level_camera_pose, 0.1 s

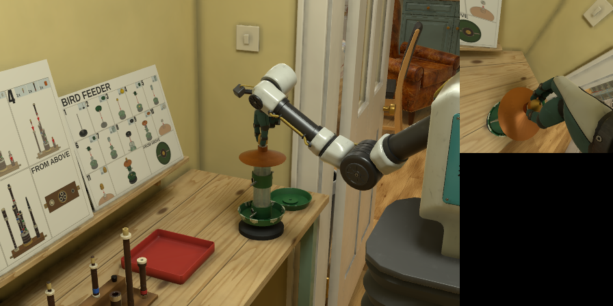R 92 575 1587, 0 100 0, -18 0 98, 18, tips 19 29 124, 24 63 125, 5 61 124, -9 41 57, -21 41 52. Base. Camera 1623, 0 36 93, 100 0 0
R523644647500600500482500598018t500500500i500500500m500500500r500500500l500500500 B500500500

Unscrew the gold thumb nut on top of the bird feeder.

R523643647500600501464499593003t492520493i498488496m501494497l500501499
